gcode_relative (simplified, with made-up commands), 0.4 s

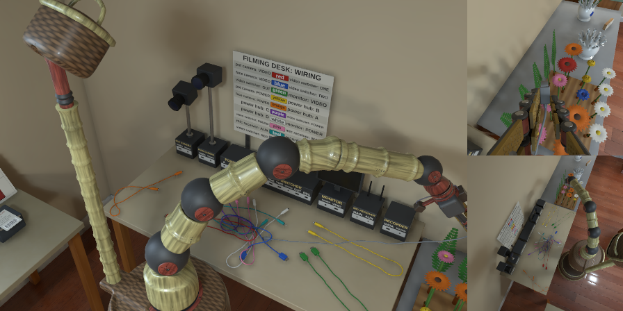R 553 -727 1242, 28 -60 -75, -90 -43 1, 16. Base. Camera -595 -626 2271, 66 41 -63, 52 -85 -1

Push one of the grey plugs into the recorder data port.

G91 G1 X-0.9 Y-4.5 Z0.6 A-0.2 B-0.4 C-0.3 S0.0
